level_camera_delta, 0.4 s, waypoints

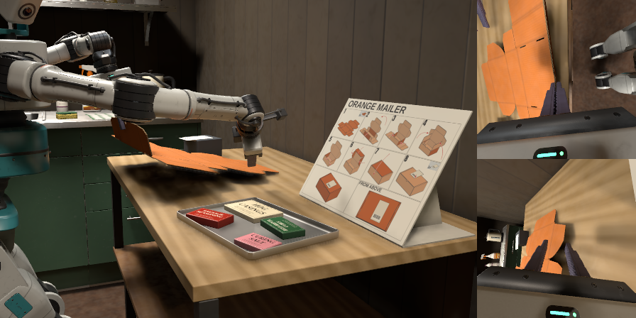R 35 249 1361, 3 57 82, 14 81 -57, 45. L -350 175 1453, 27 96 -5, -86 22 -46, 3. Base. Camera 1169, 0 19 98, 100 0 0

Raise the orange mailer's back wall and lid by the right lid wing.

R510557545500501500500 L499499500500499500497 B500500500
